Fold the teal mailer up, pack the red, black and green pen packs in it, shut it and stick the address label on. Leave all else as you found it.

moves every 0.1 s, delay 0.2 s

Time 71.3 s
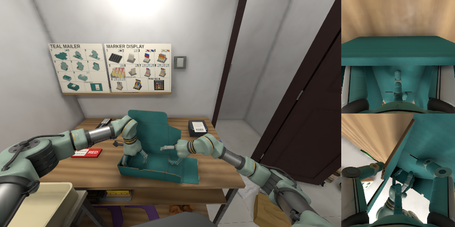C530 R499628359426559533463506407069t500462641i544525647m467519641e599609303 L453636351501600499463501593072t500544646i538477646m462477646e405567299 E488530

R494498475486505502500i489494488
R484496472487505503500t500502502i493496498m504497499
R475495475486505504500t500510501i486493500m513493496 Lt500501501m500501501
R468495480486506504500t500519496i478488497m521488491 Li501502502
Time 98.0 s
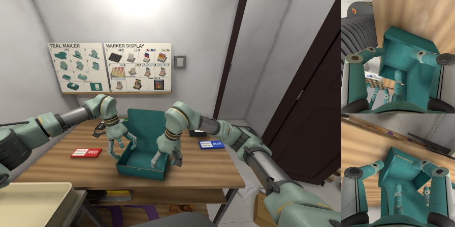C530 R492606329477597504404477517072t500456646i539522646m462522646e569577329 L444609345521596484437526573060t500536640i536479645m469482640e396554293 E488530

R461523535498500488500 L483494500491480493500t500500496i501499495
R476533534499500493500 L485497503493480494500t500501496i503498495
R491542530 L486499505494479495500t500499496i500500495
R501552519 L488500508495479496500t500498496m499500499
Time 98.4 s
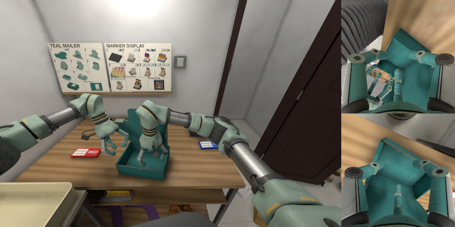C530 R478612339498600500401498515073t500455647i539522647m462522647e548569331 L437606344535592480424540552048t500534638i528484638m474485634e392556290 E488530

R503555509501500501500 L489502511495479496500t500494499i492505497m507505496
R502544501e501527494 L489504513496479496500t500501501i500500499m500500499
R501527499e500513497 L488505513497478497500t500500499m499499500
R500515499 L488504513497478497500
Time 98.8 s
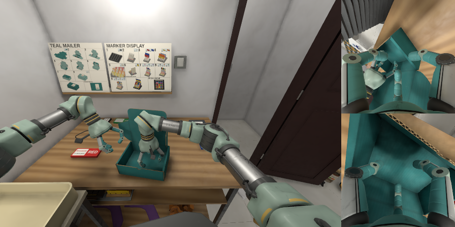C530 R475630347500600499401501515073t500455647i539522647m462522647e543578330 L432607347546588484416548526047t500532633i527484633m474485632e389559288 E488530

R502516498 L488504513497478497500
R502516498i499501501m500502500 L488505515496478497500
Rt500501500 L488506516496478496500
L489506516496479496500
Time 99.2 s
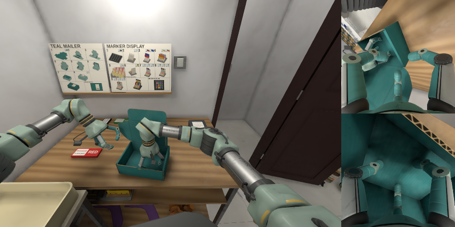C530 R475636348499600501401499515073t500455646i539521646m462521646e543581330 L428608353552585495415552500048t500532632i528484633m473484632e387563287 E488530

R502516498t500501501m500503501 L489505516497479496500
L492504519496479496500
Ri498502502 L497503524496481494500
Rt500502501m500504502 L508501528497487492500
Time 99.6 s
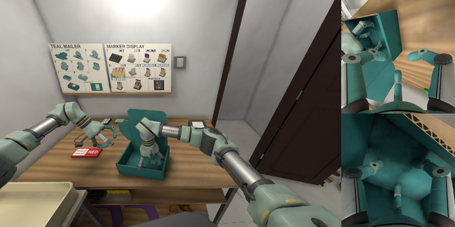C530 R475636348500600500401500515073t500455646i539521645m462521646e543581330 L423611360557582505421556474048t500532632i528484633m473484632e387567286 E488530

L516498530498493491500
L522497528499498490500
Rm500505502 L528496514500504491500
Ri498502503 L531496496501509493500
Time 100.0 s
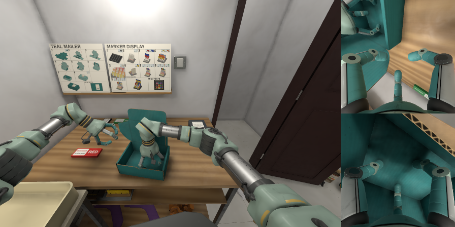C530 R475636348500600500401500515073t500455647i539521646m462521646e543580330 L424611370563577513434561457048t500532632i528484633m473484632e394568292 E488530

Rm500505502 L521497478501510496500
L505500467500509498500
Ri497502502 L497502461501507498500
Ri497503502 L500504461502507497500
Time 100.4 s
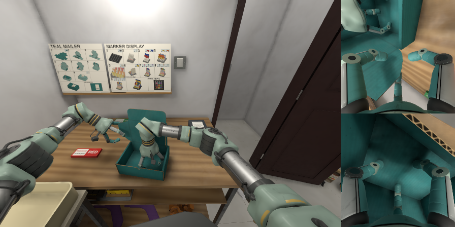C530 R474636348499600500401499515072t500456647i539522646m462521647e542580330 L434610371571570507436568463048t500532632i528484633m473484632e400569296 E488530

R502517498m499506501 L511503465505506496500m501501500
L522500471507505494500m504502499e480525475
L532496481509503493500
Rt500502500i497503501m499507501 L538493492511501493500m507501499
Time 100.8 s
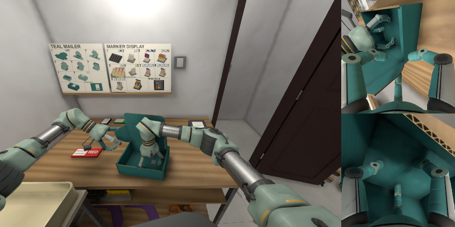C530 R475636348499600500401499515072t500455647i539522647m462521647e543581330 L435611357573568504435571471052t500532632i528484633m467482634e386575285 E488530

L539493504512500494500m506500499
L537494513512499494500m505499500
Ri497503501m499507501 L532496521510500495500
L526498525509500496500m502497500
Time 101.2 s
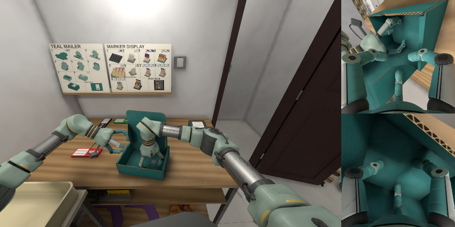C530 R475636348499600500401499515072t500456647i539522647m462521647e543581330 L447609353578561511441579482047t500532632i528484633m472486632e384583280 E488530

Rm499507501 L520500527507500497500m500497501
L514502525506500498500m498497501
Ri496503501m499507501 L500502506502500500500m497498501
L484501482499500501500m495498501
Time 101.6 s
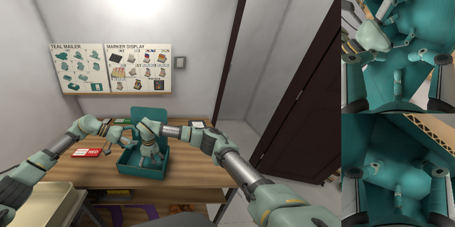C530 R475636349499600500401499515072t500456647i539522646m462522646e543581330 L457608361582555518446584492045t500532632i528484633m477485632e390587284 E488530

Rm499507501 L472501465496500502500
Rt500501501 L467501462495501502500m495499501
Ri496502502 L462500476494503504500m496500501
L457500492494507506500
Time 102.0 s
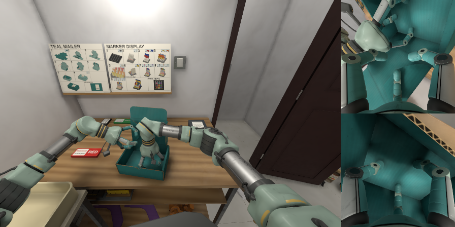C530 R475636348499600500401499515072t500456646i539523646m462522646e543581330 L454608358581555519445583492048t500532632i528484633m474483632e386588281 E488530

Rt500500501 L453499507494509508500m500501500
L454498512495510509500
L468497509496507507500
Rt500501500i496503501 L485497504
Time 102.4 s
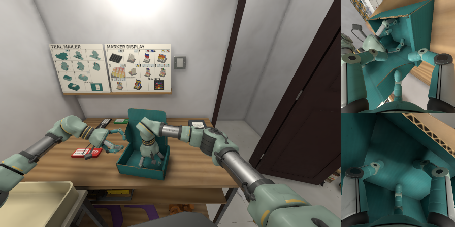C530 R475636349499600500401499515073t500456647i539522647m461524646e543580331 L438609353578561509439579490049t500532632i528484633m471483633e382581278 E488530

Rm500503501
hold
Rm500501501
R502514499t500498501i498505502m498501502 L500500500t500502502i503498504m497499504
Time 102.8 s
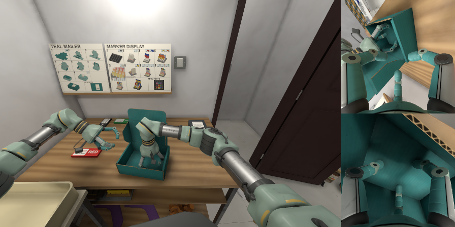C530 R475636348499600500401499514074t500456647i539522646m461526646e543580330 L430608354575566502434575492049t500532632i528484633m472483633e384574283 E488530

R502497499i499505502m497501502 L493501496503506503500t500506509i507496512m494496512
R502475499t500497501i499506502m497500502 L484502490506512506500t500521514i515491512m485491512
R501454498t500498500i501505501m497499501 L478501486508517508500t500527512i520489509m480488509
R499439494t500499499i502499499m500497499 L477500483508518509500t500523506i518490504m482490504
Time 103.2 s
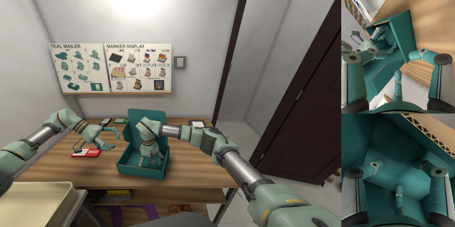C530 R475635348500600500401500514077t500454647i538525648m460527648e543580330 L428609353574568501432574496059t500536638i533481640m467481640e384573282 E488530

R492448480500498500500t500500499i503497498 L478499482508518509500t500512501
R484463466500496500500 L478500482508518509500
R485478456500491500500m501499499 L478502484508518509500
R496485454500488500500i501499500 L477502484508518509500
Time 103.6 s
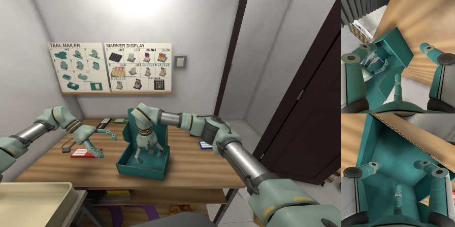C530 R473616343500600500401500513078t500453647i539525647m459524647e543568331 L419610347565576492427565520105t500561647i552470647m448470647e382568281 E488530

R520490463500484500500 L477502484508518510500
R543494475500482500500 L478501484508518510500
R557496486499481500500 L479500484508518509500
R561497489499482500500 L479501484508518509500
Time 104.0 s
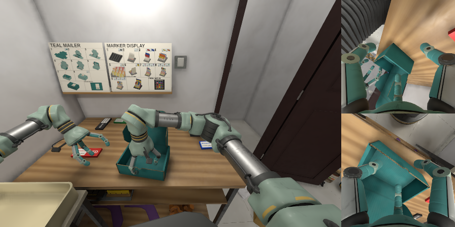C530 R475611328500600501400500497078t500453647i541524647m460524647e542565331 L410611341553584487427553543107t500561647i553469647m447469647e380563278 E488530

R561497490499482500500 L478501484508518509500
R560498490500482499500 L477502484508518509500
R560498490500481499500 L477501484508518509500
R557498490500482499500 L477501483508518509500
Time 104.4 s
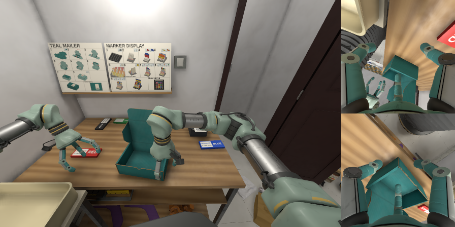C530 R497610324499600500404500473078t500453647i541523647m460524647e563564332 L400612335539591485434539565107t500561647i553469647m447469647e376559274 E488530

R541498492499488500500 L477501483508518509500
R520499496499494500500 L477501483508517509500
L477502484508518509500
L477502484508518509500
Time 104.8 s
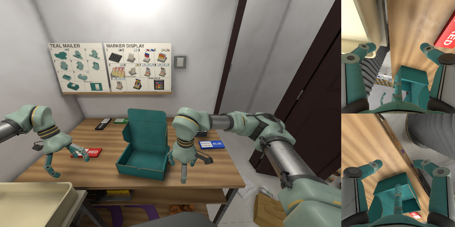C530 R515610322500600500411500455078t500453647i541523647m460523647e583562328 L391613330525596487448524582107t500561647i553469647m447469647e371557267 E488530

L477502484508518509500
L477502483508517509500
L477501483508518509500
L479501484507517509500
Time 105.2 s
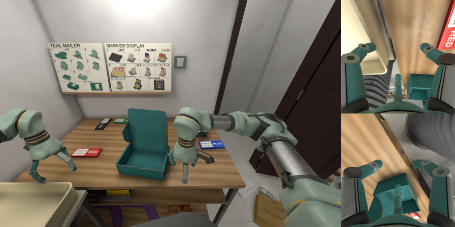C530 R515610322500600500411500454078t500453647i541523647m460523647e584562327 L382615324511599493467510594107t500561647i553469647m447469647e366555259 E488530

L485500489505512506500
L493500494
hold
hold
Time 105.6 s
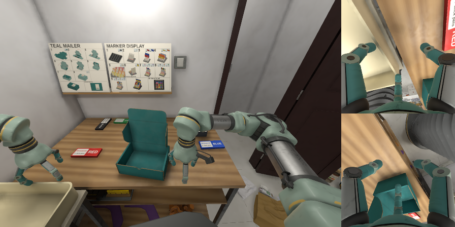C530 R515610322500600500411500454078t500453647i541523647m460523647e584562328 L374615320501600501485500599107t500561647i553469647m447469647e362555250 E488530

hold
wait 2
R502498498
R503498498 L501497499
hold
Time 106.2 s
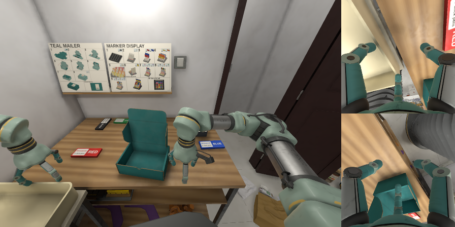C530 R515610322500600500411500454078t500453647i541523647m460524647e584562327 L374615319501600501485500599107t500561647i553469647m447469647e362555249 E488530

hold
hold
L501479499
L502463499
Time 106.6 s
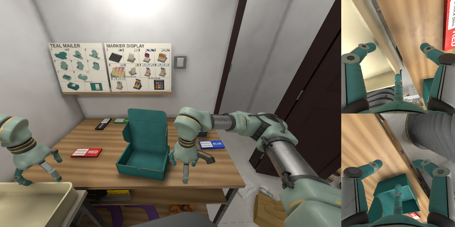C530 R515610321500600500411500454078t500453647i541523647m460524647e585562327 L374615319501600501485500599107t500561647i553469647m447469647e362555249 E488530

L502465499
hold
L501495499
hold
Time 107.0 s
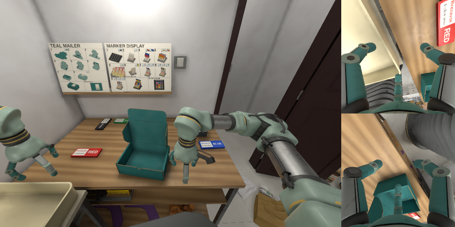C530 R515610322500600500411500454078t500453647i541523647m460523647e584562327 L374605319501600501485499599107t500561647i553469647m447469647e362551249 E488530

hold
B503501497
B513505490
R501499500 B525509480
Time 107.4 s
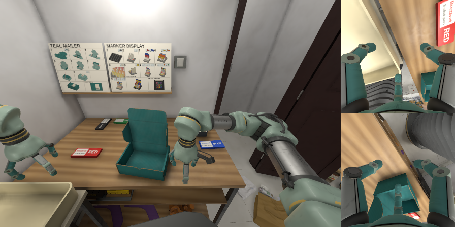C530 R515610322500600500411500454078t500453647i541523647m460524647e585562327 L374605319501600501485500599107t500561647i553469647m447469647e362550249 E488530

L499502503 B536512471
B542514466
B543515466
B538513470
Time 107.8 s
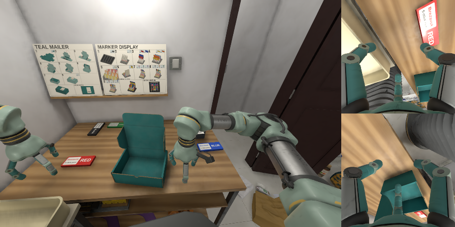C530 R515610323500600500411500454078t500453647i541523647m460523647e584562328 L373605320501600501485499599107t500561647i553469647m447469647e363550247 E488530

B528510477
B515505487
hold
hold
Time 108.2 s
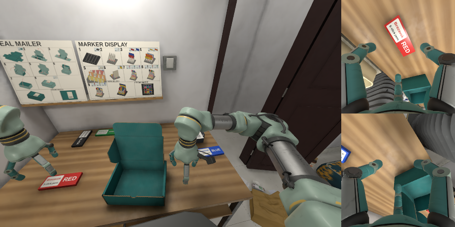C531 R516610320500600499411500454078t500453647i541523647m460523647e586561325 L374606318502600500485500599107t500561647i553469647m447469647e364550245 E488530

hold
hold
hold
hold
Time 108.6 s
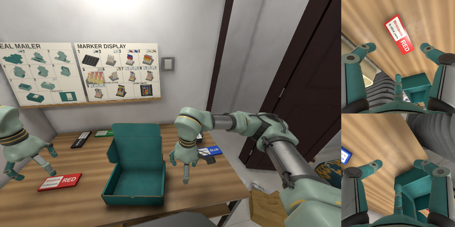C530 R515610322500600500411500454078t500453647i541523647m460524647e584562328 L374604319501600501485499599107t500561647i553469647m447469647e362550249 E488530

hold
hold
E503502
E522513
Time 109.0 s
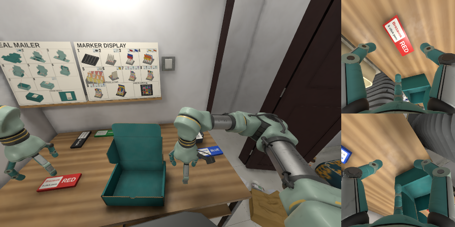C530 R516610321500600500411500454078t500453647i541523647m460524647e585562327 L374605319501600500485500599107t500561647i553469647m447469647e363550249 E488530

L501499500 E552531
E583550
E600561
R501499499 E596559
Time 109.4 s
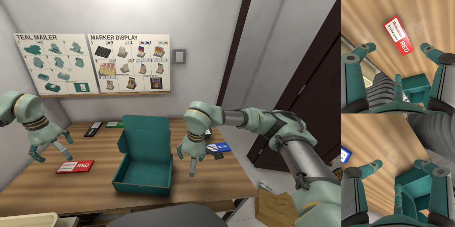C535 R527608320500600500406500465078t500453647i541523647m460524647e596560317 L386603334501600500497500600107t500561647i553469647m447469647e366548266 E495534

E570543
hold
hold
hold
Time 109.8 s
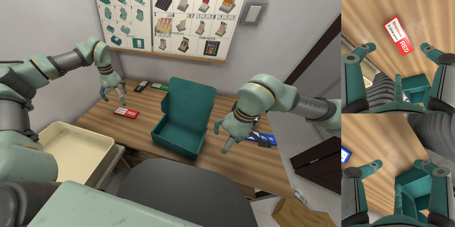C548 R559603306500600500400500501078t500453647i541523647m460523647e623555279 L433598371501600500534500594107t500561647i553469647m447469647e390543315 E516547

hold
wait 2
L501501499
L500514499
L500530499
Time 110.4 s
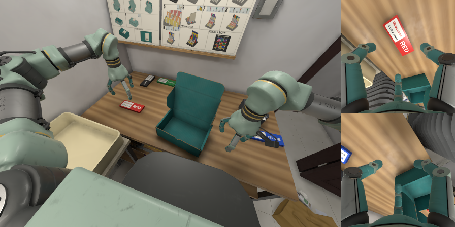C549 R562603305500600500400500505078t500453647i541523647m460524647e624554275 L438598374501600500537500593107t500561647i553469647m447469647e393543319 E518549

L500540499500500501500
L500543500
L500542500501500501500
L499541500t500497500i497502500m503502500
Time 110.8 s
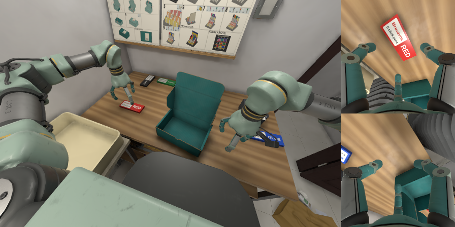C549 R562603305500600500400500505078t500453647i541523647m460524647e624554275 L438609374501600499537500593107t500561647i553469647m447469647e393547319 E518549

L500537499t500493500i496502500m504502500
L500531499t500497500i498501500m502501500
L500518499t500496500i497502500m503502500
Lt500493500i492505500m508505500
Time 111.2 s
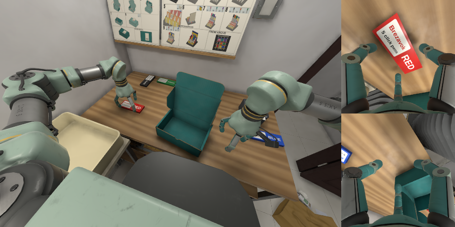C549 R562603305500600500400500505078t500453647i541523647m460524647e624554275 L437625374500600500537500593100t500557647i551471647m450471647e393554320 E518549

L501499499t500488500i486508500m514508500
Lt500501500i498501500m502501500
Lt500498500i494503499m506503499
Lt500494499i492506498m508506498
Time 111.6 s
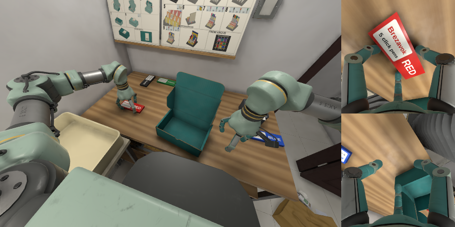C549 R562603305500600500400500505078t500453647i541523647m460524647e624554275 L437628374500600500536500593082t500549647i542476647m458476647e394557320 E518549

Lt500486498i484509497m516509497
Lt500486498i486509497m514509497
Lt500484498i489508498m511509498
Lt500483498i494509499m506509499
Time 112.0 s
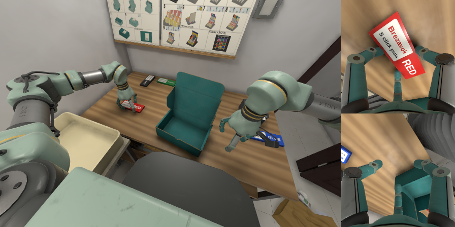C549 R562603305500600500400500505078t500453647i541523647m460523647e624554275 L437628374500600500537500593071t500549646i535478645m466478646e394557320 E518549

Lt500485498i496509499m504509499
L501499499i496510499m504510499
hold
L501496498i497511498m504511498
L502477497
L504457493m503511498
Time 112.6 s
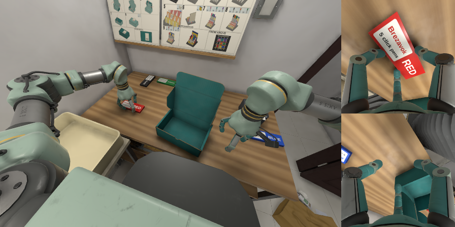C549 R562603305500600500400500505078t500453647i541523647m460523647e624554275 L437628374500600500536500593068t500548646i532478646m468478646e394557320 E518549

L512449482500502500500i498511499m502511499
L521455468500504500500
L528463459500505501500
L529469459500505501500
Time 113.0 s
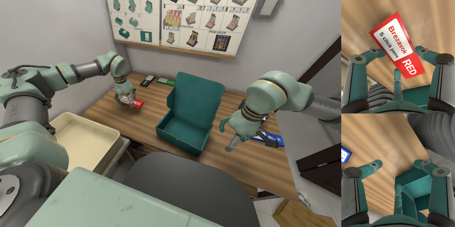C549 R562603305500600500400500505078t500453647i541523647m460524647e624554275 L440615370500600500538500593068t500549646i532479646m468479646e392552319 E518549

L520479472i499511498m501511498
L510490487
hold
L500499499499501499500
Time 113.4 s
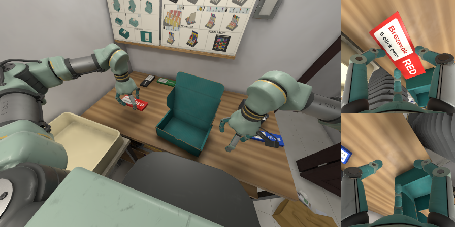C549 R562603305500600500400500505078t500453647i541523647m460524647e624554275 L449605358499600501543499590068t500549646i532480646m468479646e391547318 E518549

hold
hold
L514496479500502500500
L527494460500503500500
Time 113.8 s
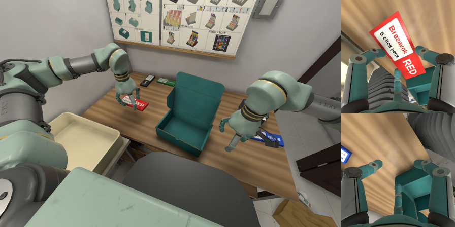C549 R562603305500600500400500505078t500453647i541523647m460524647e624554275 L449605358500600500543500590068t500550646i532480646m468480646e391547318 E518549

L538493448501504500500
L541493449500504500500
L545495453500504500500
L548497457
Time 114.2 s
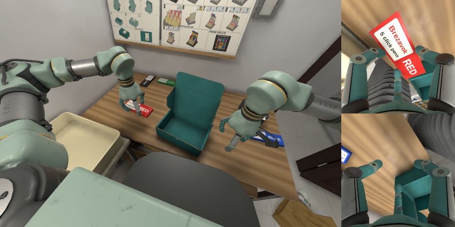C549 R562603305500600500400500505078t500453647i541523647m460523647e624554275 L459603344500600501547499588068t500550646i532480646m468480646e393547319 E518549

L551499461e548500529
L553500464499501500500e554499529
L555500466e560502528
L555501466
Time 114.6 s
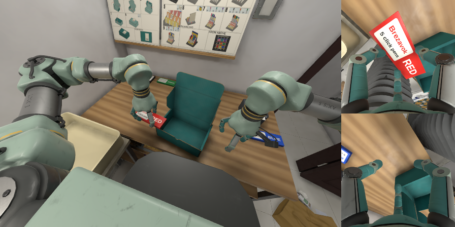C549 R562603305500600500400500505078t500453647i541523647m460524647e624554275 L475603331500600501549499587068t500550646i532480645m468480646e405547328 E518549

L556499467
L555501471
L554504490
L550509511
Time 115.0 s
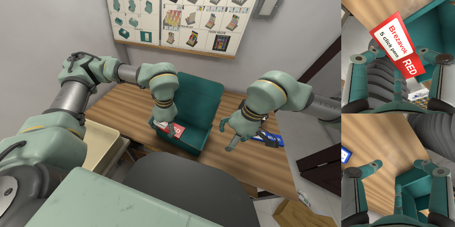C549 R562603305500600500400500505078t500453647i541523647m460524647e624554275 L498604317499600500550500587068t500550646i532480645m468480646e429548338 E518549

L537521522
L523533520500501499500
L509544512
L502547505
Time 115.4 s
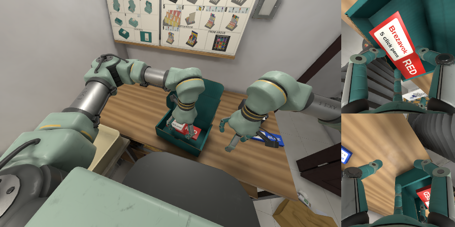C549 R562603305500600500400500505078t500453647i541523647m460524647e624554275 L515609320499600500550501587068t500550646i532480645m468480646e447550340 E518549

L499540500
L499529499
L499515499501500500500
L499506499t500488498i499507499m501508499
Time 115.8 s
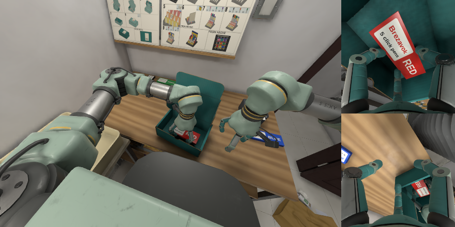C549 R562603305500600500400500505078t500453647i541523647m460524647e624554275 L517625322500600500551500586068t500550646i532480645m468480646e449561340 E518549

Lt500496500i500503500m500503500
Lt500501500i501500501m499500501
Lt500502500i502499501m498499501
Lt500503500i503499501m496499501
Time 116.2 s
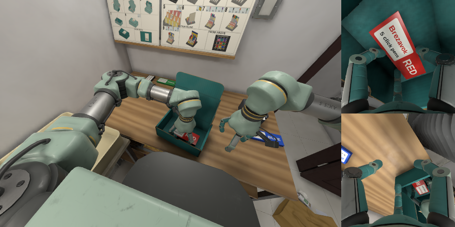C549 R562603305500600500400500505078t500453647i541523647m460524647e624554275 L517628323500600501551500586069t500551646i532480645m468480645e449564340 E518549

Lt500503500i504498501m496498501
Lt500507500i514494500m486493500
Li517492500m482492500
Lt500502500i517492499m481492499
